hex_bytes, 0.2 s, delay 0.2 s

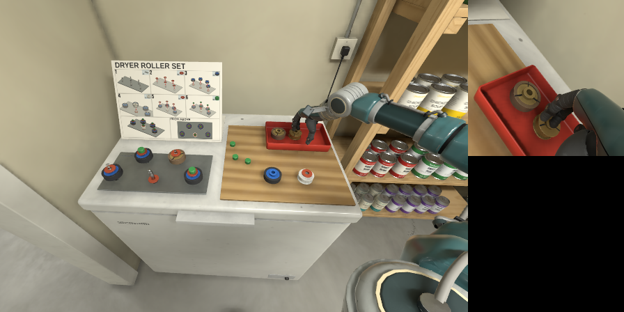R 245 465 557, 0 100 1, -31 -1 95, 63, tips 15 8 125, 24 86 126, 6 86 125, -10 40 66, -21 39 59. Base. Head -26 46. Camera 554, 0 72 69, 100 0 0

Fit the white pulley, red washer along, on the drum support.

8DA5C581980080080057E800800800800800800800800800800800800800800800800800800800800
